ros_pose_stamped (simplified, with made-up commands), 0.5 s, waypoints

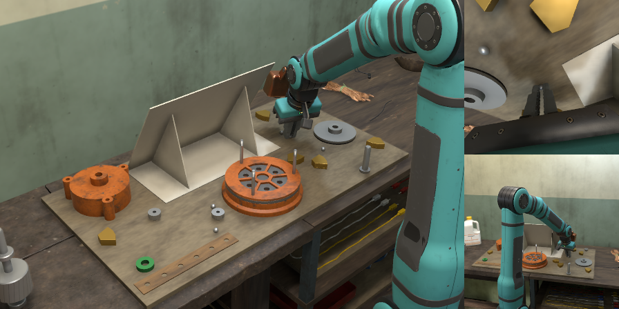R 627 -218 30, 32 -12 -94, 34 94 -1, 8. Camera -311 791 841, 64 -55 -54, -65 -76 0
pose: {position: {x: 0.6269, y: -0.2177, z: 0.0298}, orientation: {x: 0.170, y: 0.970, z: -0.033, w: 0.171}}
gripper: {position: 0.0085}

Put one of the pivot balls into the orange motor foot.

pose: {position: {x: 0.5973, y: -0.2191, z: 0.1283}, orientation: {x: 0.223, y: 0.965, z: -0.031, w: 0.133}}
gripper: {position: 0.0000}
